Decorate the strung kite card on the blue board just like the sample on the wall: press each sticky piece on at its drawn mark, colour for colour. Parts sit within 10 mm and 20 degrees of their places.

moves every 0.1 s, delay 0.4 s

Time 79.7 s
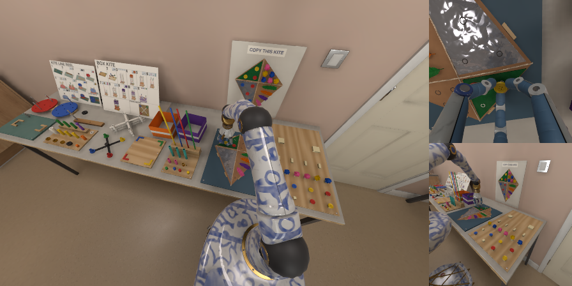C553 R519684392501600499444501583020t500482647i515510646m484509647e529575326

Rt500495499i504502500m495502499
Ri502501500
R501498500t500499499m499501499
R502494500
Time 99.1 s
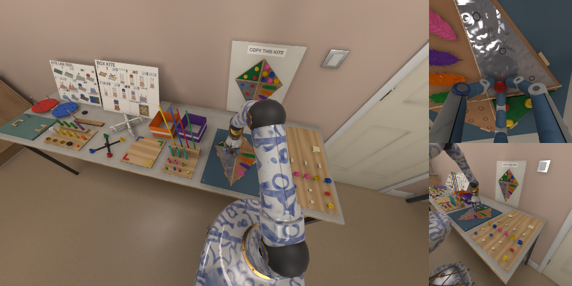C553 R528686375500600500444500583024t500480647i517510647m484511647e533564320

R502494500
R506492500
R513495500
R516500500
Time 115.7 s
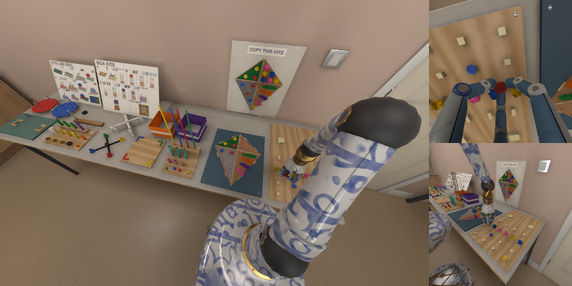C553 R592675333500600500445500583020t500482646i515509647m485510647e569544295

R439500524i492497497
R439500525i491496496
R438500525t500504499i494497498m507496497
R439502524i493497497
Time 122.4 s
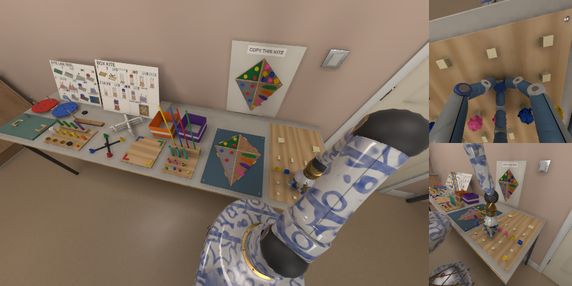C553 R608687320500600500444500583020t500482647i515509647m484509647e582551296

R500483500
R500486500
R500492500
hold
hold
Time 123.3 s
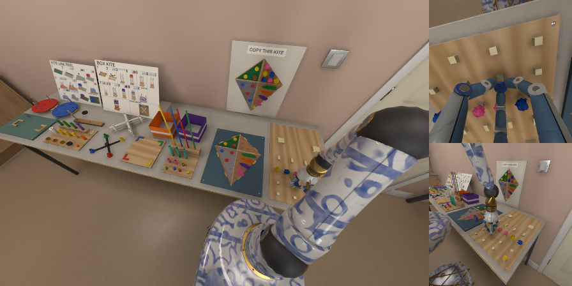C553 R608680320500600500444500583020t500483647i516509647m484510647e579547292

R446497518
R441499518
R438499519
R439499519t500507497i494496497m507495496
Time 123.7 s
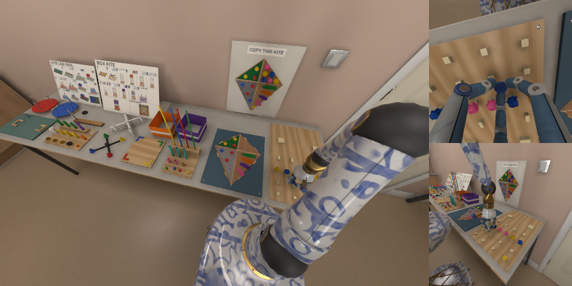C553 R601676323500600500444500583020t500483647i516509647m484510647e573544292

R439500519i493496497m508494496
R440501519t500508496i492495496m509494495e464503510
R440500519
R439500519
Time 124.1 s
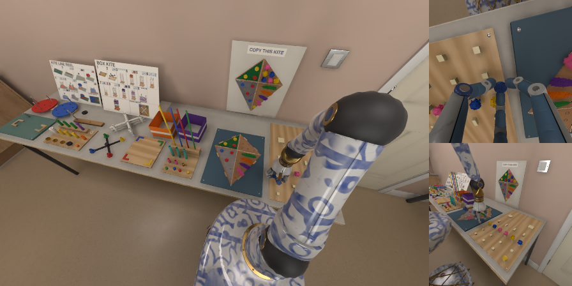C553 R576675331501600500444500583020t500482647i516509646m484509647e559541295

R441504518
R445509517
R458517513
R472523509500500501500t500506498i494496497m506495497
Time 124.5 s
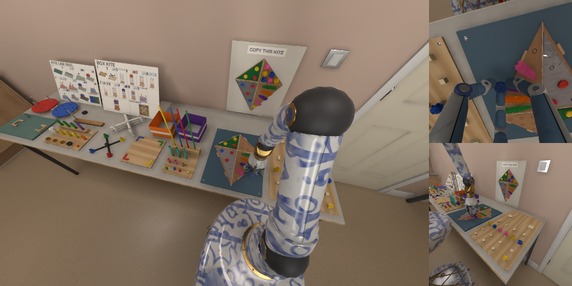C553 R550676339501600500444500583020t500483647i516509646m485509647e543542299

R486520505t500502499i498499499m502498499
R496513501t500499500i501500500m499500500
R500506500t500499500i501501500m499501500
Rt500498500i502501500m498501500
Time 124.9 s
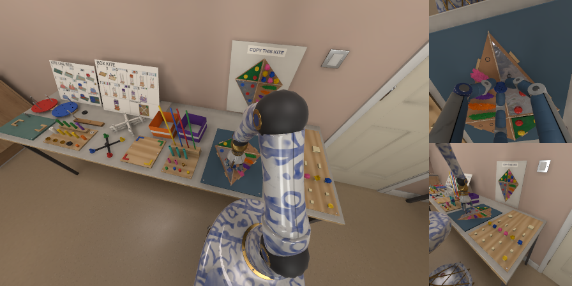C553 R527680346501600500444500583020t500483647i516509646m485509647e530548304

Rt500498500i502501500m498501500
Rt500495500i504502500m496502500
Ri503502500
R501496500
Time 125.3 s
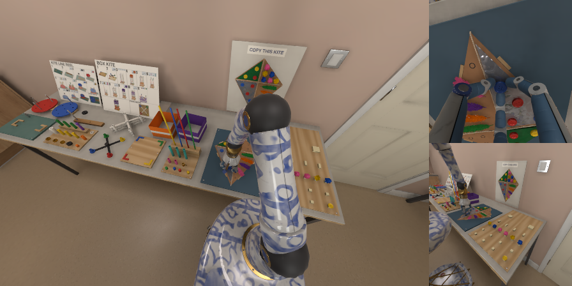C553 R523686348500600500445500583023t500481647i517509647m483510647e528552309

R503492500
R510493500
R517498501
R514502501
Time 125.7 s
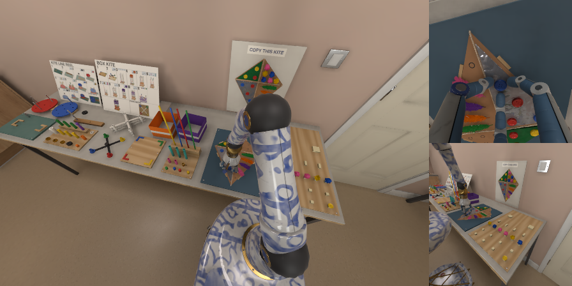C553 R523686348500600500444500583030t500477647i520511647m480512647e528552309

R507504500
R502504500
R501504500
R501503500t500500499
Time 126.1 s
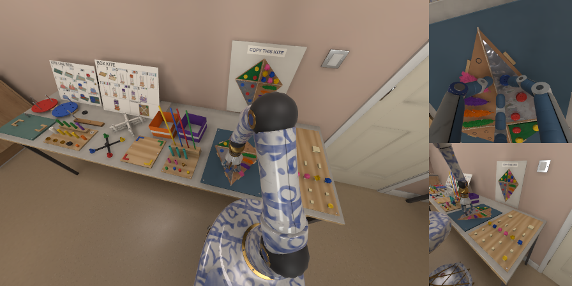C553 R527684348500600500444500583032t500476647i521512647m479512647e531550308

hold
hold
hold
R505493498t500497500i502502501m498501500
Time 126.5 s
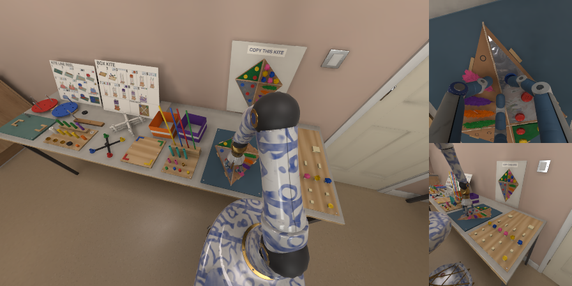C553 R529685348500600500444500583032t500476647i521512646m479512647e532551309

R511483495i503503501
R523475489i502502500
R537474484
R550483479
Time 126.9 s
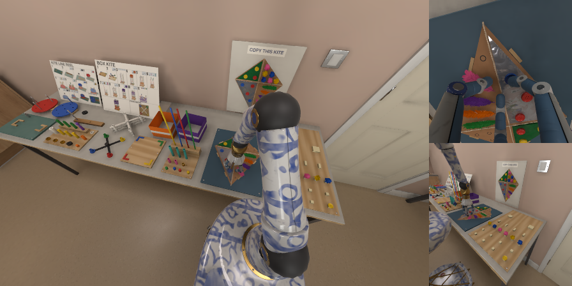C553 R529685348499600500444500583033t500476646i521512646m479512647e532551309

R557493475
R560498473
R561499472
R561500472
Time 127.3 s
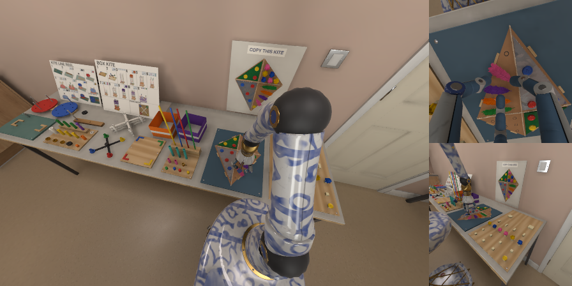C553 R541675343500600501444499583038t500473646i523514647m477513647e538544301

R560500473
R560500473
R560500473e527502489
R560500473
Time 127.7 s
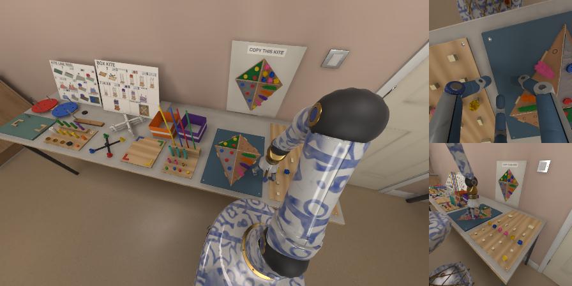C553 R567674331499600500444499583038t500473646i523514647m477513647e553540295

R560500473
R561500473
R561500473
R560500473
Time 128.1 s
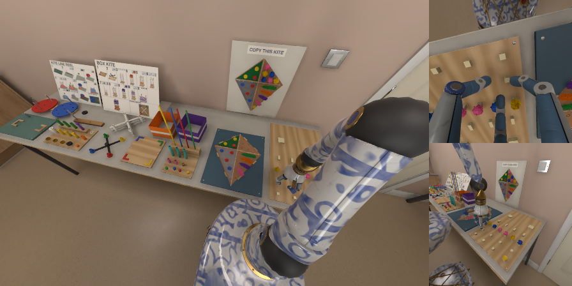C553 R594674318499600500444499583038t500473646i523514647m477513647e567540289

R559500473
R554504476
R546508480
R532510486
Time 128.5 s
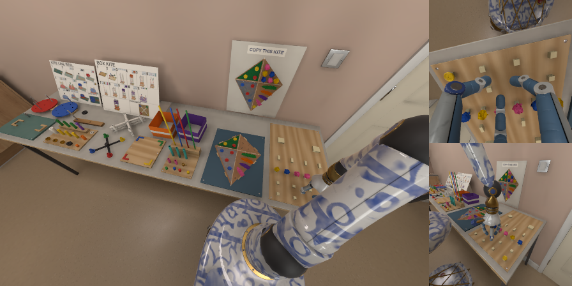C553 R620674306499600500444500583038t500473646i523514647m477513647e581543283

R518511492
R508507497
hold
hold
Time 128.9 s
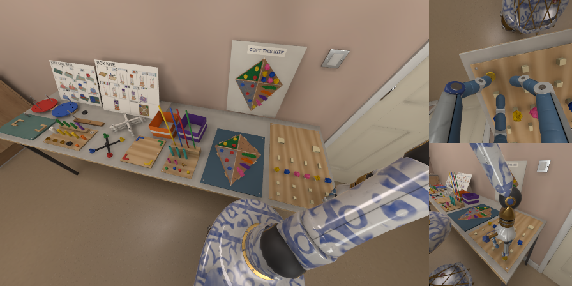C553 R642677296499600500444500583038t500473646i523514647m477513647e594550278

hold
hold
R499508500
R499516499
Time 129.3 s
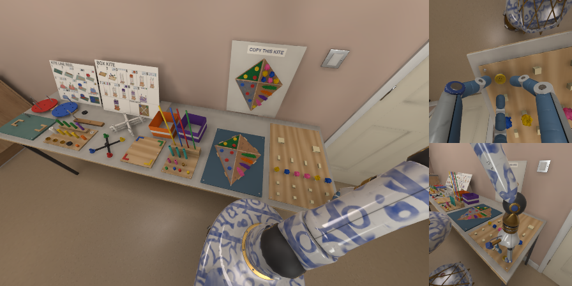C553 R645679295500600500444500583038t500473646i523514647m477513647e598553277

R500518499
R500514500t500502500i498498500m503498499
R500508500501500499500t500504500i496497500m505497499
Rt500504500m505497500
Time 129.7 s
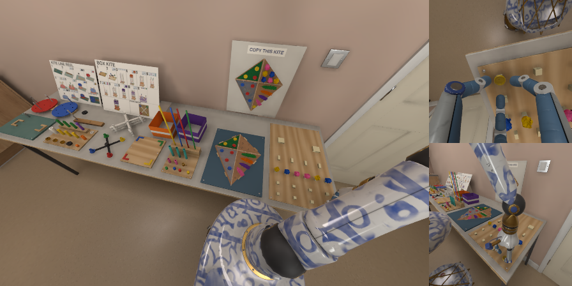C553 R645681295500600499444500583038t500473646i523514647m477513647e599553278

R500500500t500504500i496497500m504498500
Rt500504500i496497500m504498500
Rt500504500i496498500m504497500
Rt500504500i496498500m504497500
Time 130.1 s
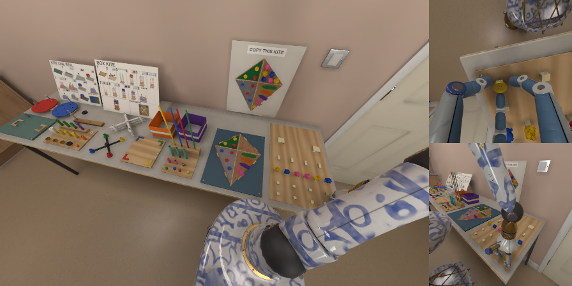C553 R645687295500600500444500583032t500475646i521512647m480512646e602557279

Rt500504500i496498500m500500499
Rt500499500i495497500m500500499
Rt500503499i496498498m505497498
Rt500504498i494497497m509495497
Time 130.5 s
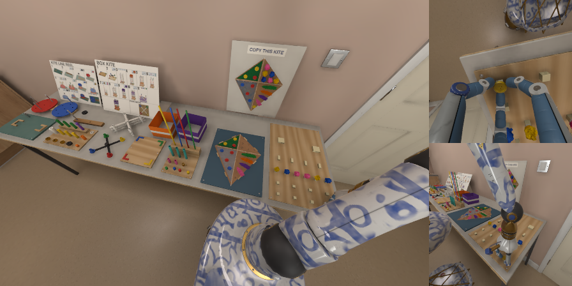C553 R645686295500600500444500583023t500480646i517509647m483509647e602557278

Rt500505498i495497497
Ri495497497m507496497
hold
R500499500
R500492500
R500485500
R499483500
R500486500
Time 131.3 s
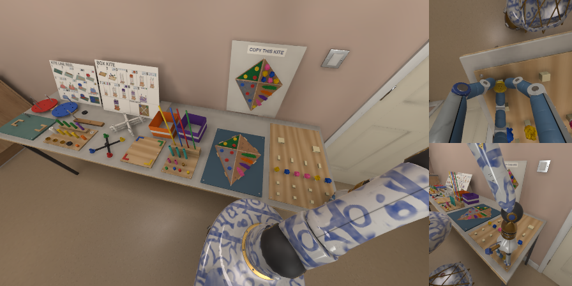C553 R645687295500600500444500583020t500481646i515509647m484509647e602557278

R500492500
hold
hold
hold
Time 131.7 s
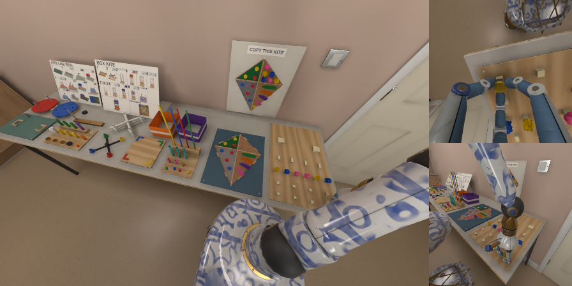C553 R645682295501600500444500583020t500481646i515508646m484509647e599554277

R493494502
R482489506
R467489511
R454493515
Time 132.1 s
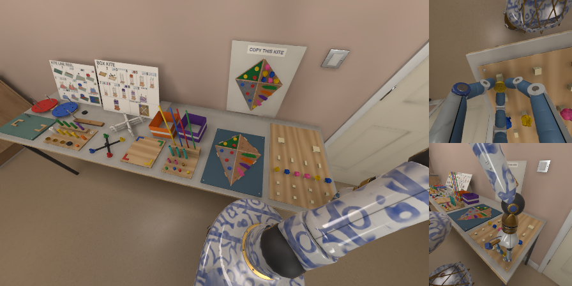C553 R645680295500600500444500583020t500481646i515508646m484509647e598552277

R444496519499500501500
R439499520e468486516
R438500521t500505498i493497497m507495497
R438500521t500504498i494498497m506495497
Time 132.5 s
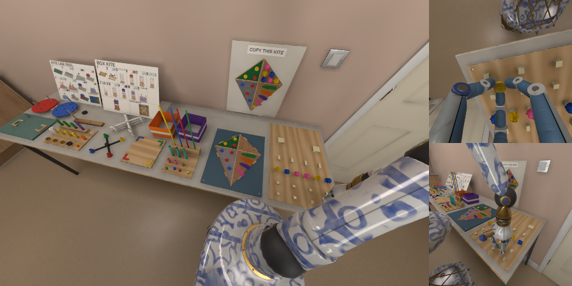C553 R634676298501600501445500583020t500481646i515508646m484509647e592548278

R438500520t500505498m507495497
R437500520t500506498i493497497
R437500521i493496497m509495496
R438500521
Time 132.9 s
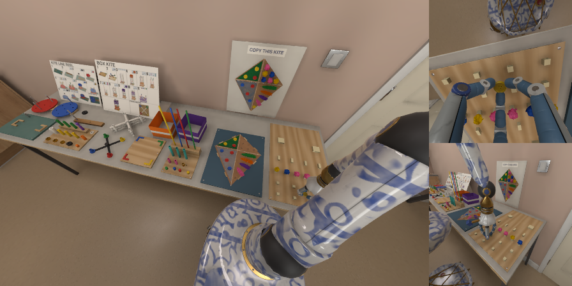C553 R608676307501600500445501583020t500481646i515508646m484509647e579542283

R438500521t500506497
R438500521
R437500521
R438500520
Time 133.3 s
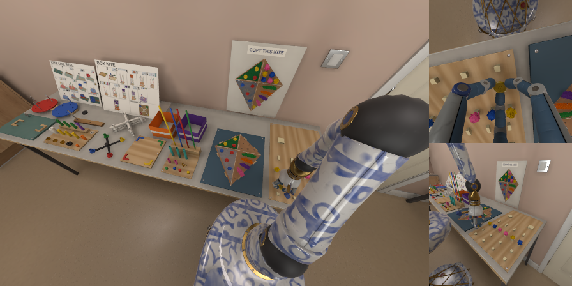C553 R581676316501600500445501583020t500481646i515509646m484509647e564539289

R439503520
R443509520
R456517516
R470523511t500504498i494497497m506495497
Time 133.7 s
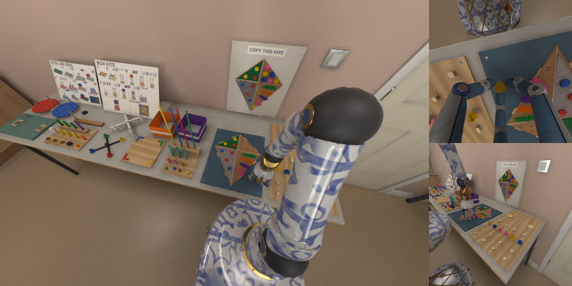C553 R554676325501600500445501583020t500481646i515509646m485509647e548539293

R485521506t500501499i498499499m502498499
R495514502t500499500i501500500m499500500
R499506500t500499500i501501500m499501500
Rt500498500i502501500m499501500
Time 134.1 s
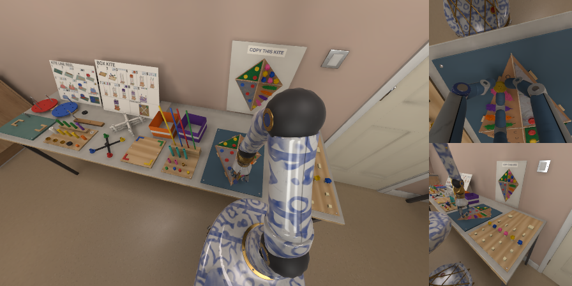C553 R533681333501600500445501583020t500481646i515509646m485509647e535543299

Rt500498500i502501500m498502500
Rt500497500i503502500m497502500
Rt500498500i503502500m496503500
R502497500i503502500
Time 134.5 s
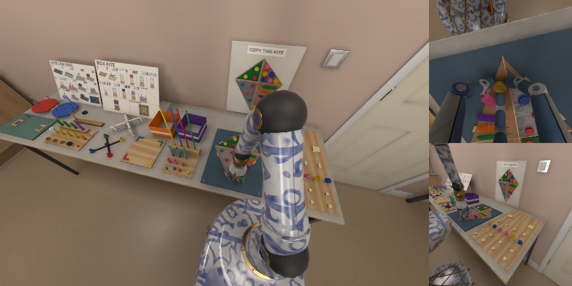C553 R530686334500600500445500583023t500480646i516509646m483509647e532548305

R504493500
R510494501m500500499
R516498501
R514502501
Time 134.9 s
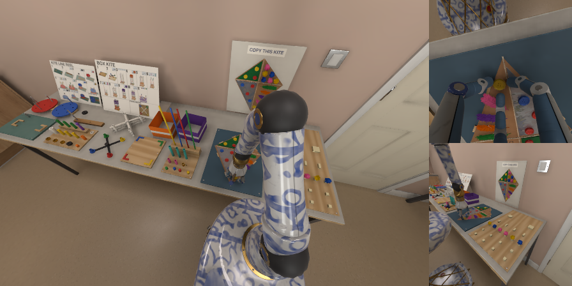C553 R530686334500600500444500583030t500477646i519511646m480512647e532548305

R507504500
R502504500
R500504500
R500503500
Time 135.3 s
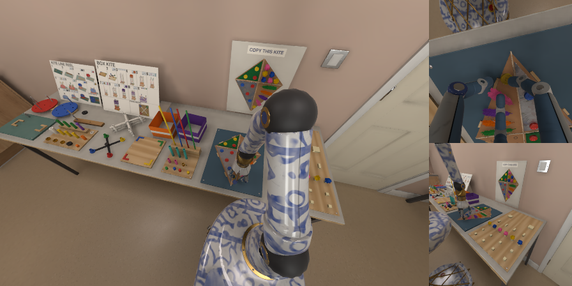C553 R535685334500600500445500583031t500477646i521512646m480512646e535546304

hold
hold
R505493500t500495500i504503501m495503500
R511483502i505504502m495503501e501490486
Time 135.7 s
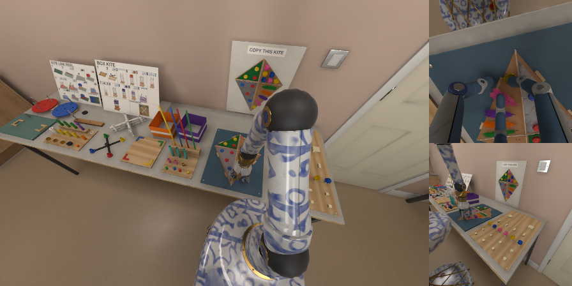C553 R536686334500600500444500583031t500477646i520511646m480512646e537547305

R525475505i504503501
R539473507i501501500m499501500
R553481510
R560492512
R564499513
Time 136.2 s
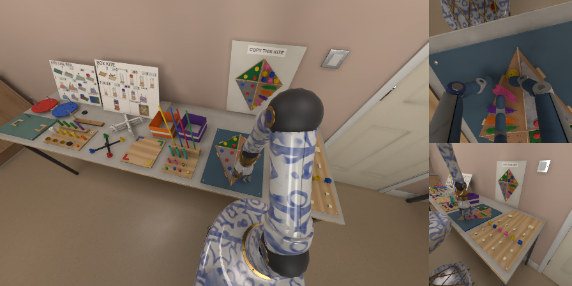C553 R538683334500600500444500583038t500473646i523513647m477514646e537545302

R564500513
R558500511
R550501509
R536504507
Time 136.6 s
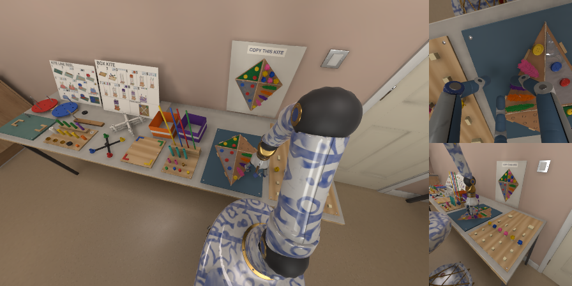C553 R559675338499600500444500583040t500472646i524514647m476514646e549542298

R522505504
R510503502
hold
R500500500
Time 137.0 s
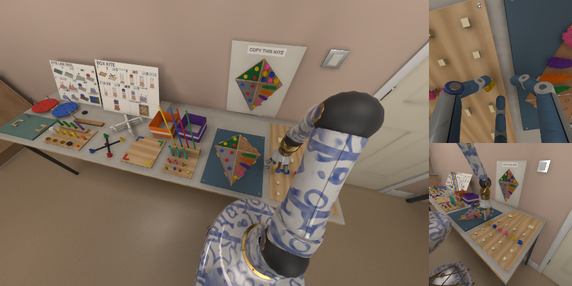C553 R584675343499600500445500583040t500472646i524514647m476514646e562546301

hold
R500501500
R499508500
R499515500
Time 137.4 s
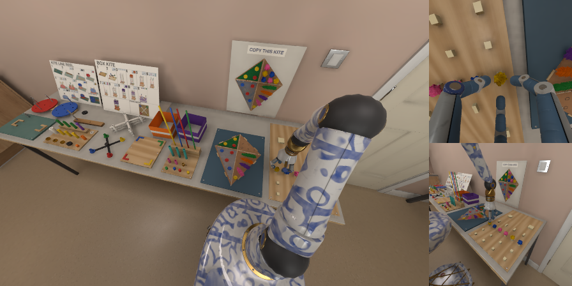C553 R590676344500600500444500583040t500472646i524514647m476514646e566548303

R499517500
R499515499t500502500i498498500m502499500
R500509499t500504500i496497500m504497500
hold
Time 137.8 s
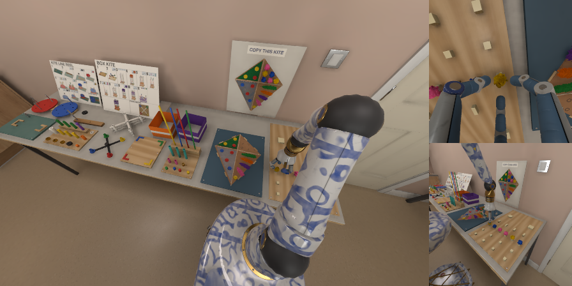C553 R590679344500600500444500583040t500472646i524514647m476514646e566549303

Rt500504500i496498500m504497500
Rt500504500i495498500m504498500
Rt500504500i496498500m504498500
Rt500504500i495497500m504498500
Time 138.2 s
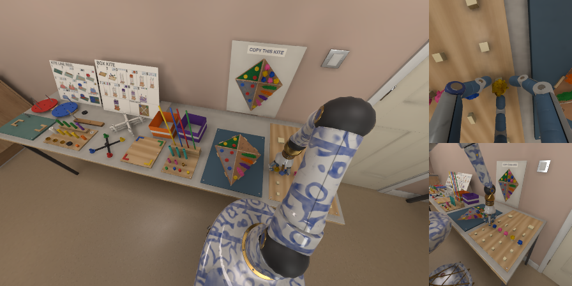C553 R590684344500600500444500583035t500474646i522512647m478513646e568552307

Rt500499500i496497500m500499500
Ri495497500
Rt500503499i496498498m504497498
Rt500508497i492496495m509495496
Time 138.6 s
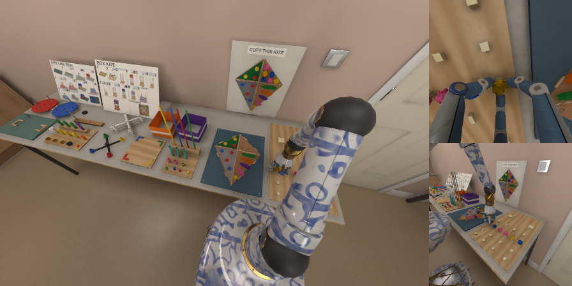C553 R590684344500600500444500583026t500478646i517510647m482511647e568552307

Rt500507498i494496496m508496497
hold
hold
R500498500
R500492500i494497497
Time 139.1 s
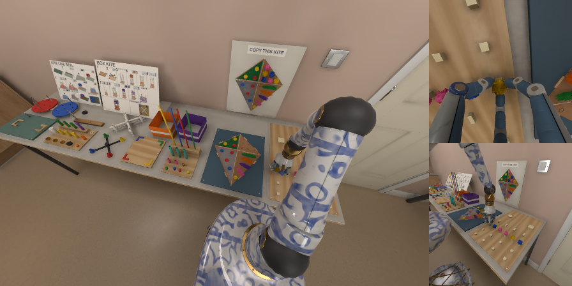C553 R590684344500600500444500583024t500478646i515509647m482510647e568552307

R500486500
R500484500
R500486500
R500492500
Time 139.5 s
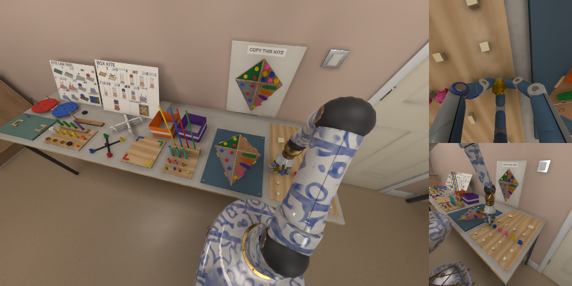C553 R590684344500600500444500583023t500479646i515508646m483510646e568552306

R500497500
hold
hold
R495495506
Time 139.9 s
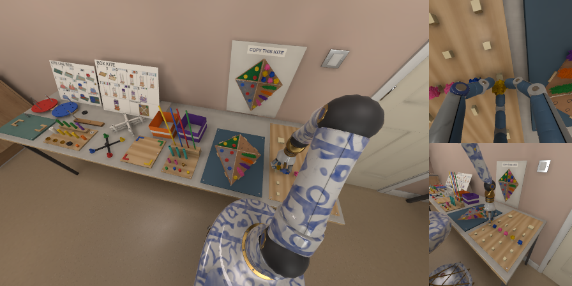C553 R590677344500600500444500583022t500479646i515509646m483510646e566549303

R490490513
R483491523
R476494532
R470497541
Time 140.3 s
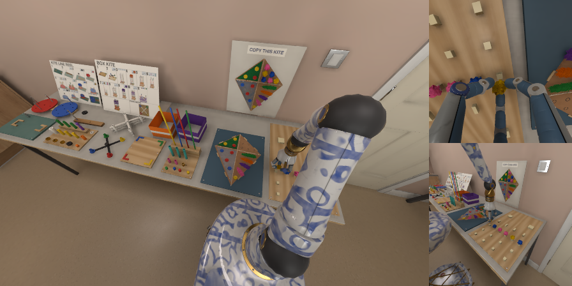C553 R590677344500600500445500583022t500479646i515509646m483510646e566548303

R467499545m507497497e479515522
R465501547
R466504546
R473515536
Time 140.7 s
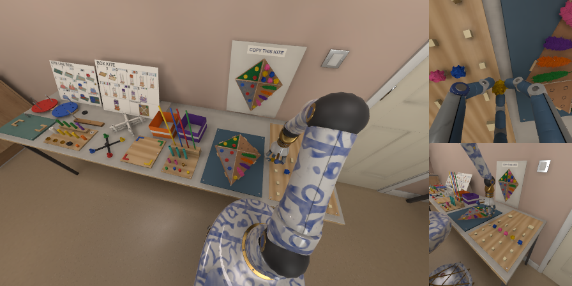C553 R581673356500600500445500583022t500479646i515509646m483510646e561549305

R482525525t500506498i493496497m509496496
R491526513t500507497i492496496m510496495
R498521504i491495496
R501514500t500505498i493496497m508496497
